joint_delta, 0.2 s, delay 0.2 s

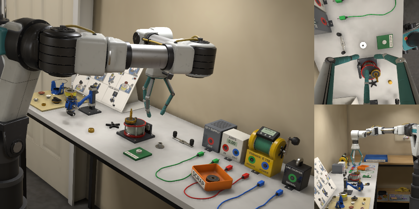R joints 89 42 -91 105 87 -88 -65, 588 -167 138, 0 0 -100, -61 79 0, 56, tips 0 -34 199, 30 17 200, -29 17 199. Torso joints 375. Base. Camera -752 -937 715, 82 46 -33, 52 -85 9

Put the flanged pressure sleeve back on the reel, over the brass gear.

R429528463468433574450501t500501500i500500500m500500500
